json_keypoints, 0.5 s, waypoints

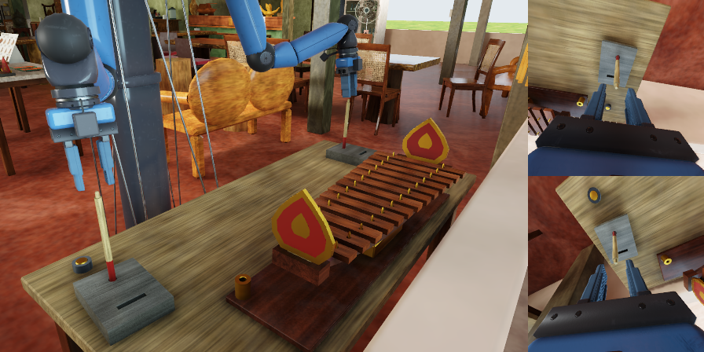R 363 -397 241, 14 -5 -99, 31 95 0, 36. L 334 577 239, 15 0 -99, 1 100 0, 36. Base. Camera 953 -673 503, -58 71 -40, 78 63 1
{"right": {"points": [345.7, -391.3, 359.5, 354.3, -423.4, 240.9, 371.5, -370.3, 240.9]}, "left": {"points": [316.1, 576.7, 357.5, 334.7, 604.5, 238.9, 334.1, 548.6, 238.9]}, "base": [0.0, 0.0, 0.000]}

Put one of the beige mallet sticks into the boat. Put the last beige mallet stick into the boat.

{"right": {"points": [347.3, -390.7, 294.1, 355.8, -422.8, 175.4, 373.0, -369.6, 175.5]}, "left": {"points": [317.1, 576.3, 291.6, 335.6, 603.8, 173.0, 335.0, 547.9, 173.1]}}
